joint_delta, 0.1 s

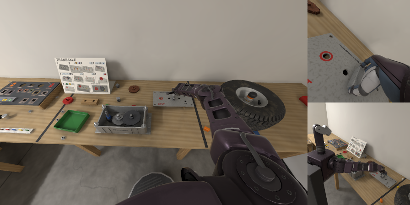R joints 70 40 -113 45 69 -24 54, 619 -380 46, 0 0 -100, 94 -35 0, 34, tips 13 8 105, 13 74 105, 5 37 55, -8 34 50, -18 33 45. Torso joints 805. Base. Head -20 50. Camera 123 -29 672, 60 -22 -77, -34 -94 0

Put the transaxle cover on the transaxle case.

R506505500511490496509485t505544485i506450482m500500499r500501498l500500499 B500500500
